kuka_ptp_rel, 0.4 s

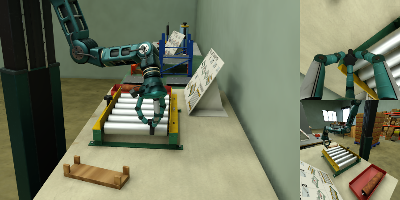R joints -12 15 86 -32 -75 -126, 511 33 130, 1 -1 -100, -76 64 -1, 31, tips 0 -23 151, 21 12 151, -21 12 152. Torso joints 834. Base. Camera 1078 -813 551, -53 78 -32, 82 57 1

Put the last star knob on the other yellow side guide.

PTP_REL {A1 -8.75, A2 -0.90, A3 10.07, A4 6.60, A5 -2.94, A6 -14.43}
GRIP(15.9)
